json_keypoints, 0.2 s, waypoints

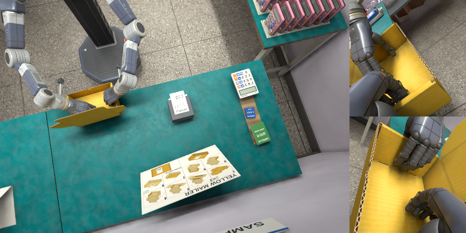R 626 -61 797, 1 0 -100, 40 92 0, 69, tips 15 4 124, 21 88 125, 4 88 124, -13 90 122, -28 91 108. L 602 100 808, 0 -1 -100, -4 100 -1, 21, tips 15 -31 123, 21 -67 125, 4 -68 125, -13 -66 122, -27 -65 110. Base. Camera 1005 339 1937, -19 4 -98, 25 97 0
{"right": {"points": [624.7, -60.6, 916.6, 607.9, -102.0, 796.7, 643.3, -20.1, 796.6], "thumb": [14.9, 4.1, 124.5], "index": [21.0, 88.5, 124.9], "middle": [4.3, 88.2, 124.4], "ring": [-12.6, 89.8, 121.7], "little": [-27.8, 91.4, 108.5]}, "left": {"points": [601.7, 100.3, 928.3, 600.8, 120.1, 808.1, 602.3, 78.9, 808.4], "thumb": [15.3, -31.1, 123.0], "index": [20.6, -66.9, 125.2], "middle": [3.8, -67.7, 124.5], "ring": [-12.7, -66.5, 121.8], "little": [-27.4, -65.3, 109.6]}, "base": [0.0, 0.0, 0.000]}

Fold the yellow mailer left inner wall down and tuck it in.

{"right": {"points": [624.8, -61.9, 900.1, 609.4, -98.2, 780.9, 638.8, -30.2, 779.4], "thumb": [15.0, 7.6, 124.5], "index": [21.0, 86.9, 126.0], "middle": [4.0, 87.8, 125.0], "ring": [-12.6, 89.5, 121.5], "little": [-27.5, 91.2, 108.4]}, "left": {"points": [603.4, 104.1, 928.6, 602.7, 116.2, 808.6, 603.7, 90.6, 808.7], "thumb": [17.4, -51.1, 116.5], "index": [20.7, -49.9, 120.1], "middle": [3.8, -60.7, 122.5], "ring": [-12.4, -62.7, 120.7], "little": [-27.5, -64.5, 109.6]}, "base": [-0.1, 0.0, 0.000]}
